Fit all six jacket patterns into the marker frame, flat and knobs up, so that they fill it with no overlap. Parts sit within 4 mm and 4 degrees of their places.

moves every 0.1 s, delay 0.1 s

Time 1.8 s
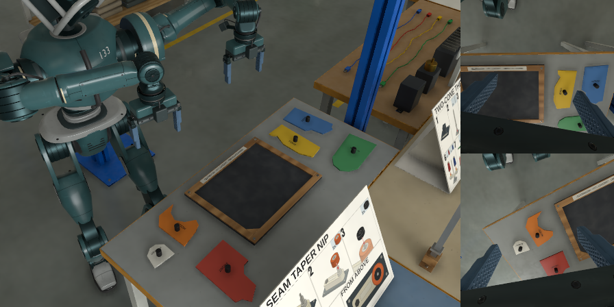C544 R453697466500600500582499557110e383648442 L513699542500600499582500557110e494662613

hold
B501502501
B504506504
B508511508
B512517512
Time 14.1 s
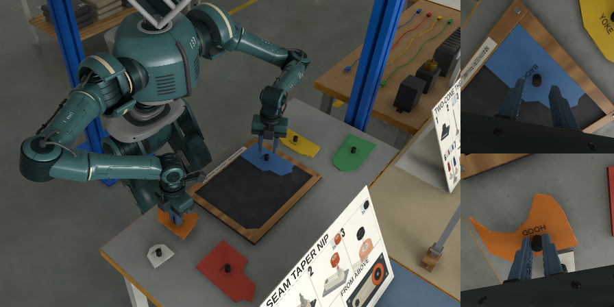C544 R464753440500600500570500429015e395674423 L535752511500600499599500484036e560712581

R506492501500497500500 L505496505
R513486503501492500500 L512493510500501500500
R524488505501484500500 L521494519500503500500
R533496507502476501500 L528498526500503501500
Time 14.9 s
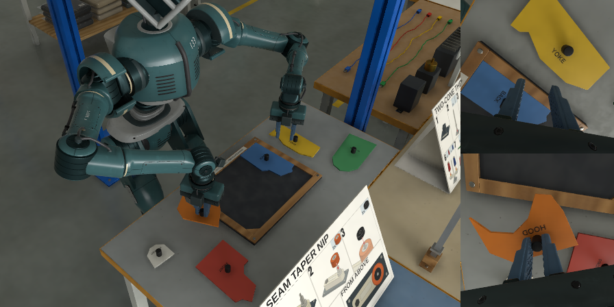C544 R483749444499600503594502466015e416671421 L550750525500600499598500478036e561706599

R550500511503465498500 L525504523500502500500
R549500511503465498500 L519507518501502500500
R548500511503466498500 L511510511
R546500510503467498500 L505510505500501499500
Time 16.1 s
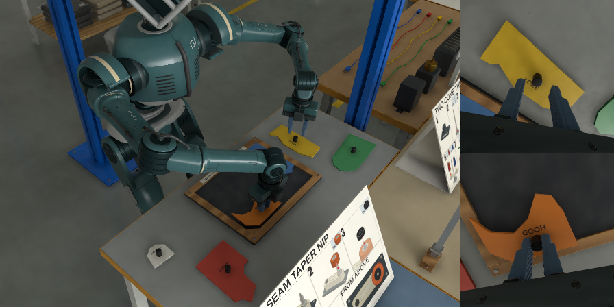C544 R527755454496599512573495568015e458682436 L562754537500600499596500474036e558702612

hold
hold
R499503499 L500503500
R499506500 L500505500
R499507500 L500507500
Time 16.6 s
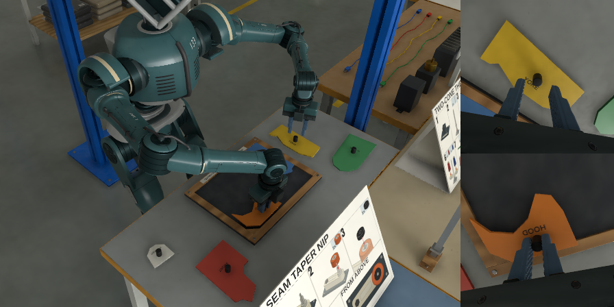C544 R528756454496599512573495569015e458683436 L562755537500600499596500474036e558702612

R500505499 L500508500
R500502497 L500508500
R500501496 L500508500
R500501497497500500500 L500508501
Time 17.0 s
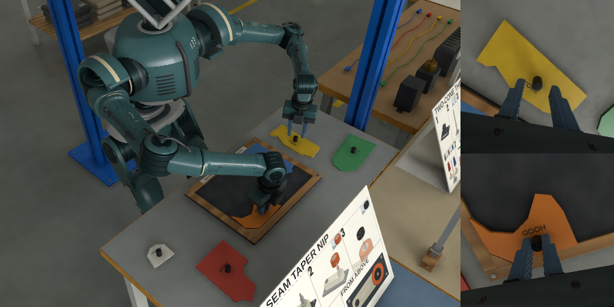C544 R527758453496599512573495568015e458684436 L562758537500600499596500474036e558703612

R500503498495500499500 L500508501500500500495
R500504498493500497500e501491500 L500507500
R500504499492500497500e501491500 L500506499500500500491
R500504499494500498500 L500505499
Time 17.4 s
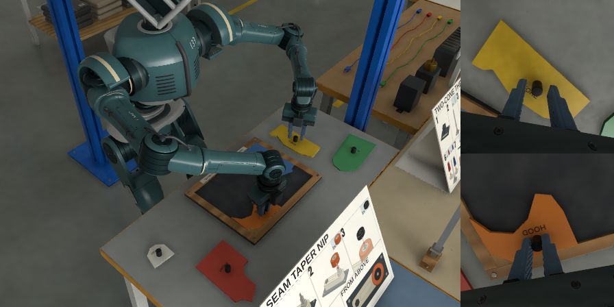C544 R527759453498600506573497569015e459682436 L562761537500600499596500474031e557704612

R500503499496500499500
L500501500
hold
hold
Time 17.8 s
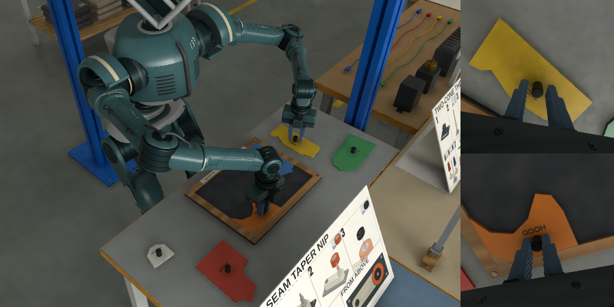C544 R527760454500600500573500569015e459681436 L562762537500600499596500474026e557705612

R500502499499500500511 L501500500500500500474
hold
hold
R500500500
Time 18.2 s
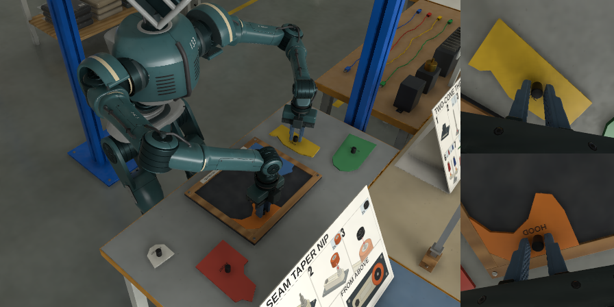C544 R527760453500600500573500569025e459681436 L562762537500600499596500474016e557705612

R500499500500500500510 L500499500
R500493500 L500494500
R500487500 L500487500
R500480500 L500479500
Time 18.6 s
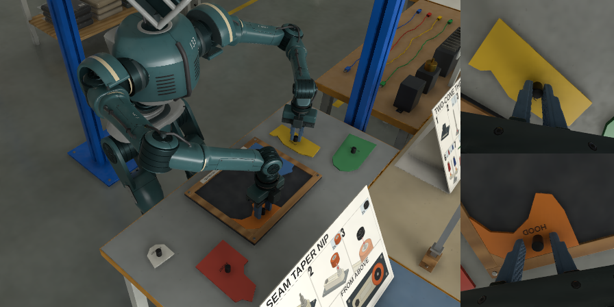C544 R527760453500600500573500569036e459681436 L562762537500600499596500474015e557704612

R500479500 L500477500
R500485500 L500484500
hold
L500499500
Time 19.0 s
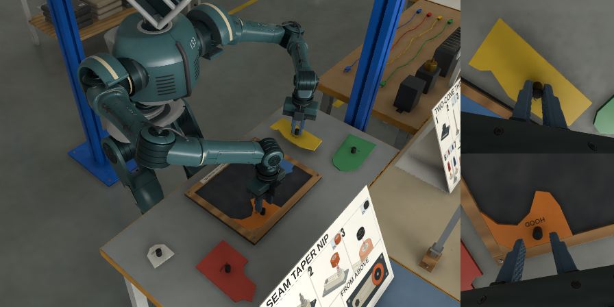C544 R527752453500600500573500569036e458677435 L562754537500600499596500474015e558702612

hold
R499499499 L500498499
R497496495500502500500 L499493494500504500500
R494493488500505500500 L497487486500510500500
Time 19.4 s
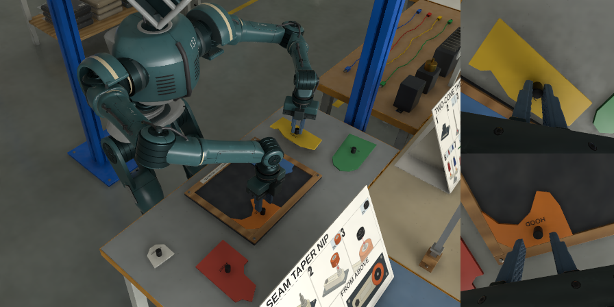C544 R527752453500600500573500569036e458677435 L562753537500600499596500473015e558702612

R489494478500509500500 L494489474500520500500
R483498470500512500500 L492495464500528501500e509506462
R479500462500516500500 L489499456500535502500e509506454
R476500457500518500500 L489500452500538502500
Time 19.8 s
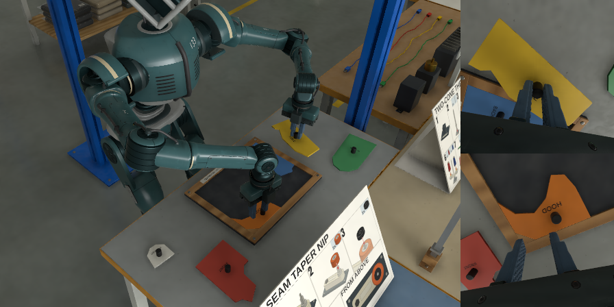C544 R522750443500600499582500558036e452675432 L560750525498600500583501445015e561704602

R475500454501519500500 L488500451500538502500
R475500454500519500500 L488500451499538502500
R475500456500518500500 L489500451498539502500
R477500460500516500500 L489500452498538502500
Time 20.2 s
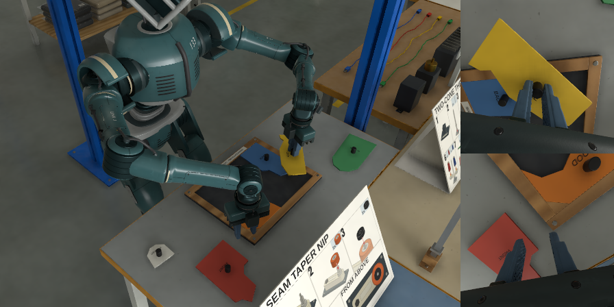C544 R511750424500600500594500534036e441676426 L555750504495600501541503409015e562706580

R480500464500515500500e483497495 L490500456498535502500
R483501469500513500500e489499496 L491501461498531501500
R487503475500510500500 L493506468498525501500
R489507481500508500500 L494511475498520501500
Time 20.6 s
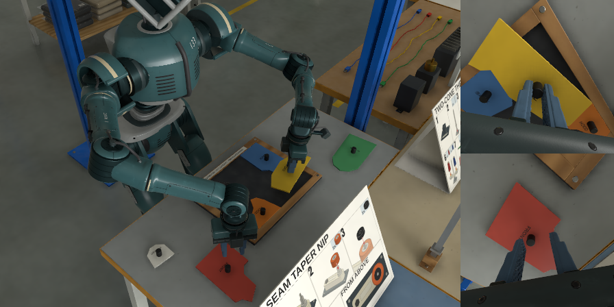C544 R503750410500600501599500514036e433675424 L551750487494600502494502400015e560704562

R493510489 L497515485499512501500
R497510494499502500500 L499514492499506501500
R500506499 L499509498
R500502500 L499503500500500500500
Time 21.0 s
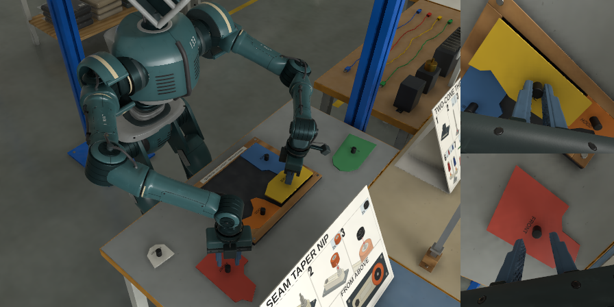C544 R501754406500600500600500508036e431678423 L550756481493600502479500402015e557705555

R500500500500500500500
hold
L500500500
R500501501
R500503501 L500502500
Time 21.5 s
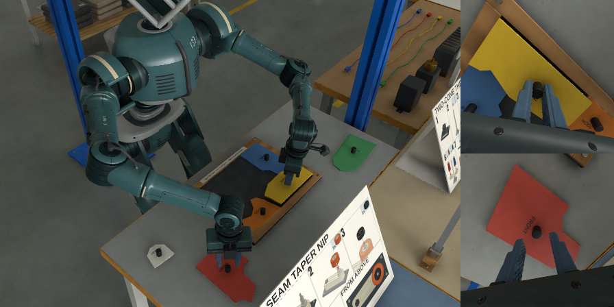C544 R501754406500600500600500508036e431678423 L549756481493600502479501402015e556706555

R500505500 L499505500500500499500
R500507500 L499506500
R500508500 L500505500
R499508500 L503502500
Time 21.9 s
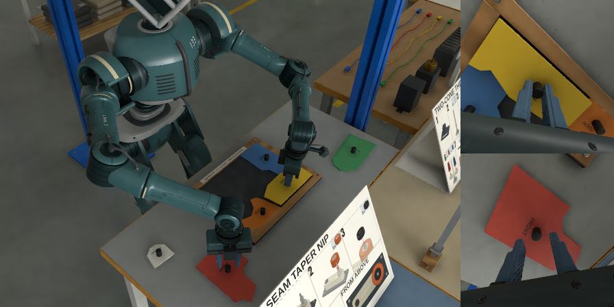C544 R501756406500600500600500508036e432679423 L549758481494600502479501402015e556707555

R499508500 L504501501
R500508501 L503501501499500498500
R500508501500501500495 L502502500499500497500
R500507500 L501504500499500496500
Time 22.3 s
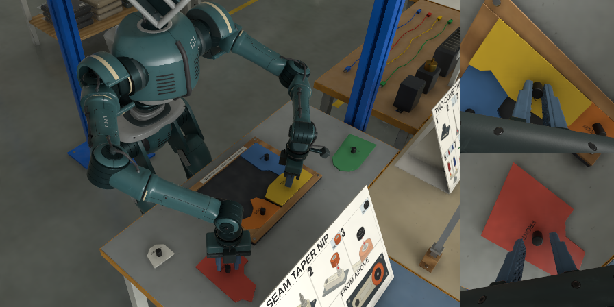C544 R501759406500600500600500508036e432680423 L550759481494600502479500402015e556707555

R500506500500500500494 L501504500498500495500
R500504500 L501504500
R500502500 L500502500499500498500
hold
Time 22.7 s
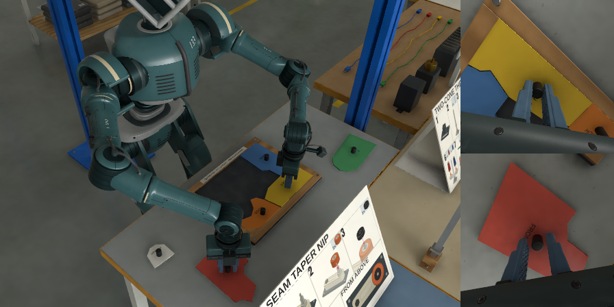C544 R501762406500600500600500507026e432682423 L550760481500600500479500402015e556707556

hold
hold
R500500500500500500474 L501501500500500499511
hold
hold
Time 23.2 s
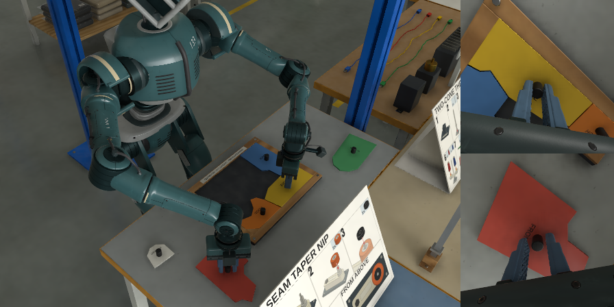C544 R501762406500600500600500507021e432682423 L550760481501600500479500402017e556707556

hold
L499499500500500500510
R500494500 L499494500
R500487500 L500487500
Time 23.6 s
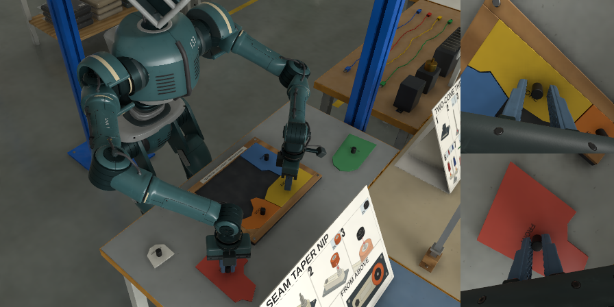C544 R501762406500600500600500507015e432682423 L550760481501600500479500402035e556708556

R501479500 L501480500
R500477500 L500478500
R500484500 L500485500
hold
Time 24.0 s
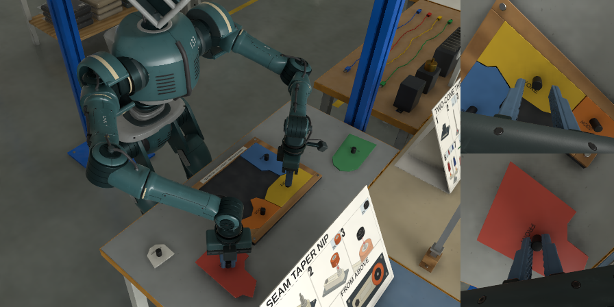C544 R501755406500600500600500507015e431678423 L550753481501600499479500402036e557705556

hold
hold
R501491506 L506497504500499500500
R502485515 L513494509500498500500
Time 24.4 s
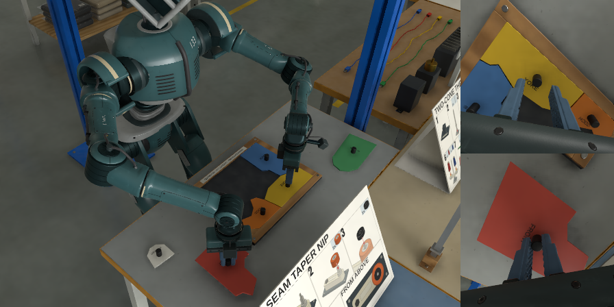C544 R501753406500600500600500507015e431678423 L550752481501600500479500402036e557704556

R505486531 L524494517500497500500
R508494546499501500500e504490502 L532498523500496501500
R510498556e510488504 L541500527500494501500
R510499561 L546501530500493500500
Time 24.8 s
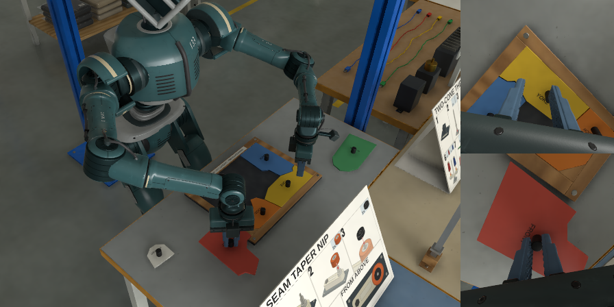C544 R503749421501600499600500507015e431674423 L561750489501600500484500401036e560703562

R510499563499500500500 L547499532500493500500e508492529
R510500564499501500500 L547500532500494500500e506492527
R510500565499501500500 L548500532500494500500e504494524
R510500563499501500500 L547501532500493500500e503494520
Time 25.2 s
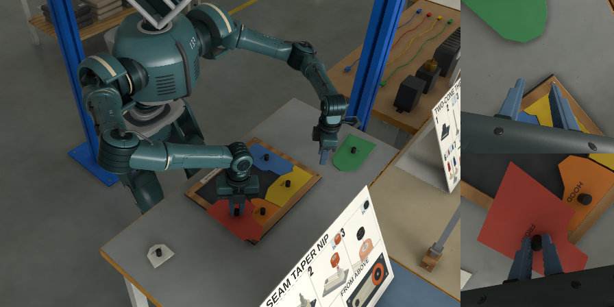C544 R508749447500600497600500506015e439671426 L581750502500600499493499400036e563701574

R510500562 L546500531500493500500
R510499562499500500500 L544499529500494500500
R509500557499500500500 L539500527500495500500
R508501550 L534501524500495499500
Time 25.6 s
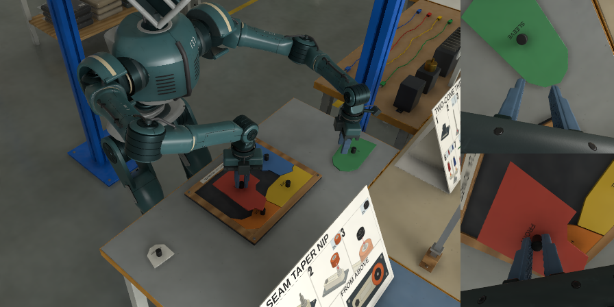C544 R512749473500600495600500505015e453669433 L599750515500600499503499400036e564698581

R506506540499501500500 L528503519500496499500
R504512530 L522505514500497499500
R503515518 L514509508
R502514507 L506511504500499500500
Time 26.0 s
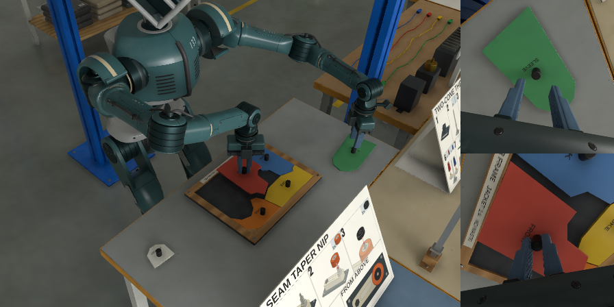C544 R514752488500600494600500504015e464671442 L610752522500600499508499400036e565698583

R500509501 L501508501
hold
L500500500
R500499500
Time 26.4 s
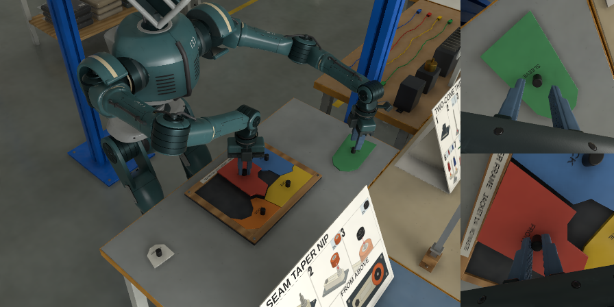C544 R514755489500600494600500504015e466673443 L611754523500600499509499400036e564699582

hold
R500502501500499499500 L500502500
R500504501 L500505500
R500505501500500499500 L500508500
R500504501 L500508500
R500503502 L499508500
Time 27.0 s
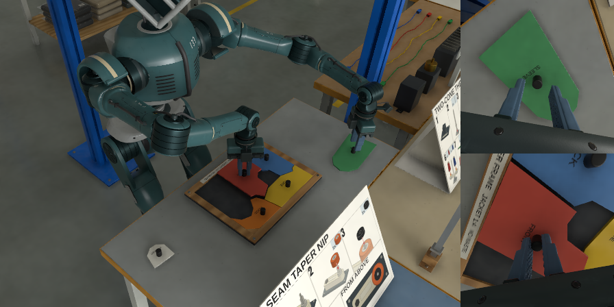C544 R514757490501600494600499505015e466674443 L611756523500600499509499400036e564699582

R500501504501500500500 L499508500
R500501503502500500500 L500508500
R500503502503500500500 L500507500500500500495
R500505500504500500500 L500507500
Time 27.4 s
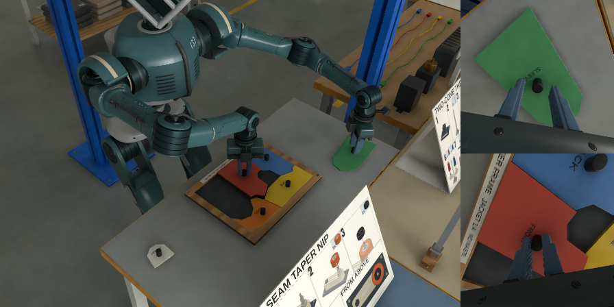C544 R515757491502600495600499505015e466675443 L611759523500600499509499400036e564701582

R500505500504500501500 L500506500500500500495
R500504500503500501500 L500504500
L500502500
R499501500501500500500 L500501500
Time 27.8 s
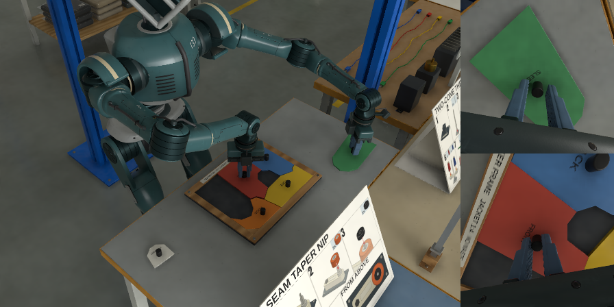C544 R515759491501600500600499505015e465677441 L611762523500600499509499400026e563702581

hold
R500501500500500500511 L500500500500500500474
hold
R500500500
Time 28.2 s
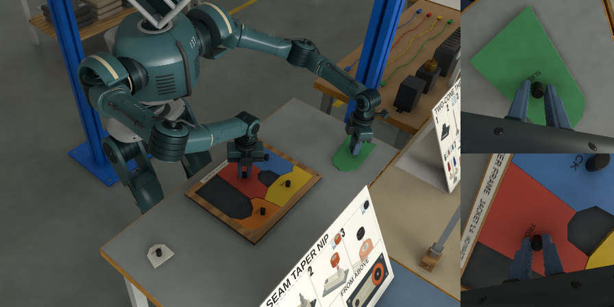C544 R515760491501600501600499505020e465677441 L611762523500600499509499400017e563702581

hold
R500496500501500500510 L500497500
R500491500 L500491500
R500484499 L500483499
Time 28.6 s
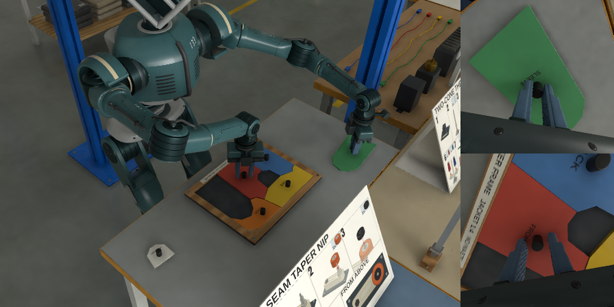C544 R515759491501600501600499505035e465677441 L611762523500600499509499400015e563702581

R500478499 L500476500
R500480500 L500479500
L500488500
R500498500
